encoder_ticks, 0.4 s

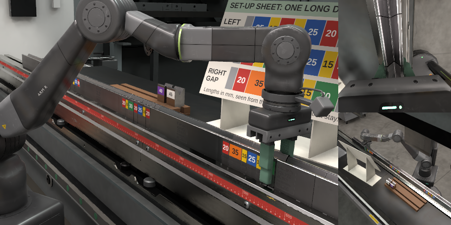R joints 79 53 34 0 92 37, 120 -680 44, 0 0 -100, -90 44 0, 36. Torso joints 349. Base. Camera -598 -863 339, 84 47 -25, 50 -87 3
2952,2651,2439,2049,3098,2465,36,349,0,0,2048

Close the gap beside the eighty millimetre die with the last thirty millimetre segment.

2951,2653,2440,2049,3097,2463,55,349,0,0,2048
